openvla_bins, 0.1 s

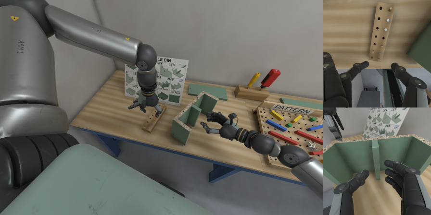R 235 69 615, -64 -30 71, 72 -54 43, 37, tips 0 -28 145, 23 26 147, 0 26 147, -23 26 147. L -63 24 620, -5 61 79, 93 33 -19, 53, tips 0 43 145, 23 -102 130, 0 -27 147, -23 -103 129. Base. Camera 636, 0 -64 -77

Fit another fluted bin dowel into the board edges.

128 128 128 128 128 128 73 128 128 128 128 128 128 128 128 128 128 128 128 126 128 130 126 126 124 76 128 125 128 128 128 128 128 125 128 128 128 128 128 128 128
